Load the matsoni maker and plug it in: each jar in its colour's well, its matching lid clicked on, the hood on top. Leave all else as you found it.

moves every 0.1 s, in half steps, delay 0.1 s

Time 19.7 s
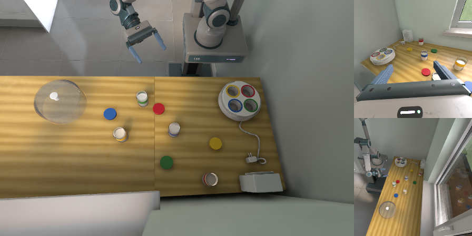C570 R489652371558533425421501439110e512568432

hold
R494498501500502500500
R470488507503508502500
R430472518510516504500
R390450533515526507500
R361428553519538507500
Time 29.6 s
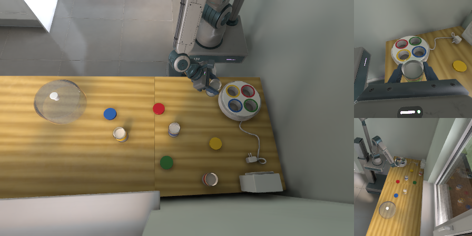C570 R561672350579561492490500401053e531566406

hold
hold
hold
hold
hold
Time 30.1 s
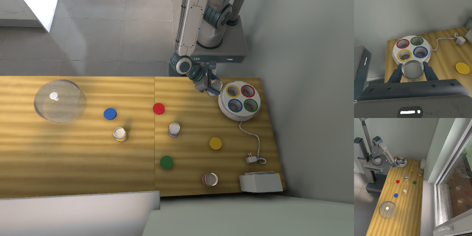C570 R562672350579561494492500400053e530567405

hold
R526500495
R554502489500498500500
R583504483
R597504480
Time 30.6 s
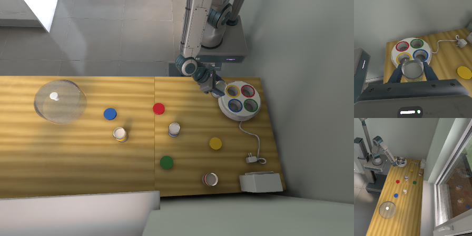C570 R569673348579561494493500400053e532567404

R607506479498498499500
R609506480
R609504480501498498500
R607504479
R603506479
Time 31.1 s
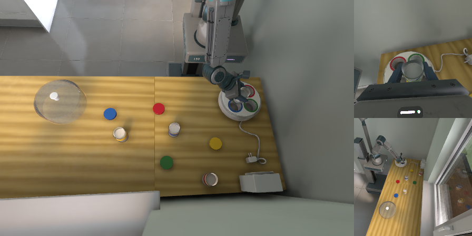C570 R599675342579561496495501400053e540568395

R592508481498498499500
R561514489e506518468
R532520494
R509514496
hold
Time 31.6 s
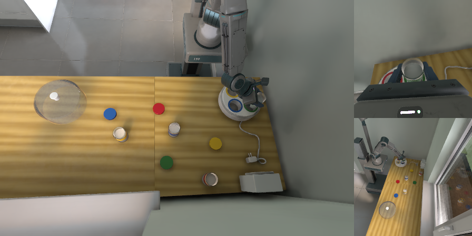C570 R613679339579561497496500400053e542572388

hold
hold
hold
hold
hold
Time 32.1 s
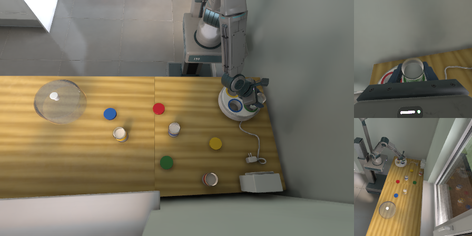C570 R613679339579561496496500400053e542572388

R494508501
R492516502
R492522502
R496522502
R499522502
